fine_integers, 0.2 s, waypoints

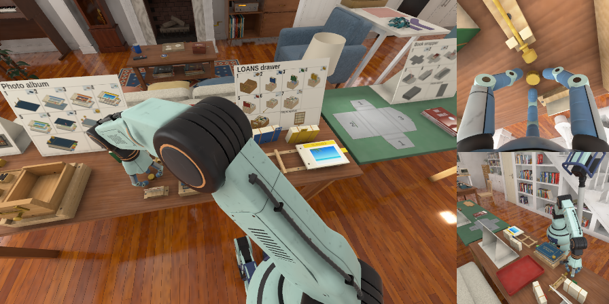R 378 454 860, 0 -1 -100, -87 -49 1, 40, tips 0 -28 146, 24 14 146, -25 14 147. Base. Head -10 55. Camera 49 198 1421, 57 -10 -82, -17 -98 0
37774,45408,85955,27067,-15771,0,3971,0,-2757,14611,2383,1393,14629,-2476,1392,14682,0,0,0,-1747,9590

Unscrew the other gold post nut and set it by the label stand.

37774,45409,88355,27070,-15771,0,3969,0,-2752,14616,2373,1391,14623,-2479,1402,14690,1,3,1,-1741,9590
